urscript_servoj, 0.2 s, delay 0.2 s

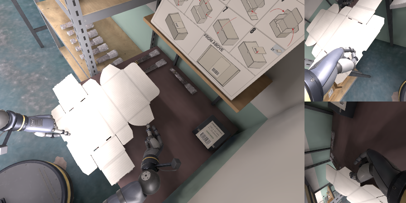R joints 54 20 -20 42 79 -55 75, 782 -200 869, 36 93 0, 55 -22 -81, 17, tips 15 25 124, 15 69 125, 6 43 74, -10 40 66, -21 39 60. L joints 20 24 -45 124 15 -85 31, 434 53 764, 0 0 -100, -91 41 0, 0, tips 33 -79 94, 29 -111 121, 5 -40 64, -10 -38 59, -22 -38 55. Torso joints 618. Base. Camera 582 -327 1528, 37 30 -88, 79 -61 13
servoj([0.9342, 0.3496, -0.3424, 0.7376, 1.3711, -0.9660, 1.3061]) # right
rq_move(211) # right
set_thumb([0.015, 0.025, 0.124]) # right
set_index([0.015, 0.069, 0.125]) # right
set_middle([0.006, 0.043, 0.074]) # right
set_ring([-0.010, 0.040, 0.066]) # right
set_little([-0.021, 0.039, 0.060]) # right
servoj([0.3511, 0.4222, -0.7902, 2.1595, 0.2602, -1.4894, 0.5416]) # left
rq_move(255) # left
set_thumb([0.033, -0.079, 0.094]) # left
set_index([0.029, -0.111, 0.121]) # left
set_middle([0.005, -0.040, 0.064]) # left
set_ring([-0.010, -0.038, 0.059]) # left
set_little([-0.022, -0.038, 0.055]) # left
set_torso([0.618])
set_base([0.000, 0.000, 0.0000])

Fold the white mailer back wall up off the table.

servoj([0.9345, 0.3493, -0.3617, 0.7457, 1.3767, -0.9560, 1.3168]) # right
rq_move(215) # right
set_thumb([0.015, 0.027, 0.124]) # right
set_index([0.015, 0.067, 0.125]) # right
set_middle([0.006, 0.043, 0.075]) # right
set_ring([-0.011, 0.040, 0.066]) # right
set_little([-0.022, 0.039, 0.059]) # right
servoj([0.3518, 0.4217, -0.7902, 2.1575, 0.2622, -1.4910, 0.5409]) # left
set_thumb([0.033, -0.078, 0.094]) # left
set_index([0.028, -0.109, 0.121]) # left
set_base([0.000, 0.000, -0.0002])
